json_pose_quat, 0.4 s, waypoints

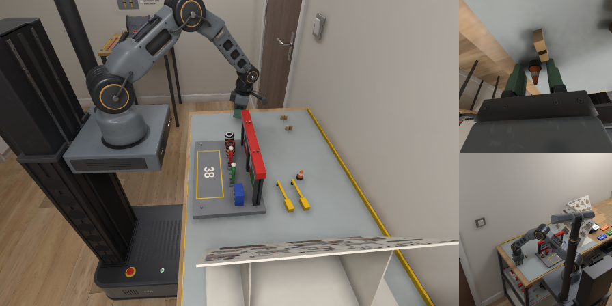R 463 249 28, -18 2 -98, -12 -99 0, 38. Base. Camera 375 -661 609, 4 74 -67, 100 -5 1
{"arm": {"position": [0.463, 0.249, 0.028], "rotation": [0.003, -0.994, 0.059, 0.089], "gripper": 0.038}, "base": [0.000, 0.000, 0.000]}

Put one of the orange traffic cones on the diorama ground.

{"arm": {"position": [0.463, 0.249, 0.025], "rotation": [0.005, -0.994, 0.059, 0.088], "gripper": 0.000}}
